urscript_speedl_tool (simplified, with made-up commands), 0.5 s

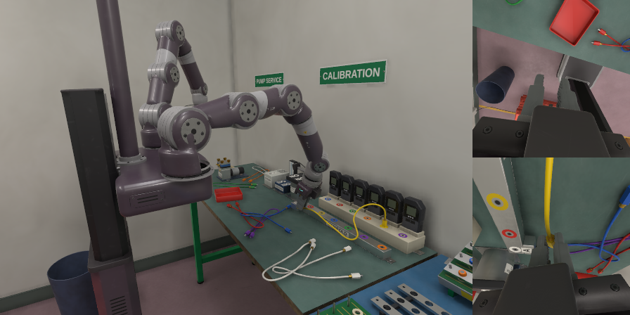R 237 464 999, -17 91 39, -77 12 -63, 12. L -167 226 1276, 1 100 0, 51 0 -86, 23. Base. Camera 533, -1 25 97, 100 5 0

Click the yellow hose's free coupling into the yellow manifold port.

right: speedl(in_tool([0.010, -0.020, -0.045, 0.13, 0.75, -0.79]), a=5)
right: rq_move(255)
left: speedl(in_tool([0.000, -0.001, 0.000, 0.00, 0.00, 0.00]), a=5)
left: rq_move(193)
set_base([0.000, 0.000, 0.000])
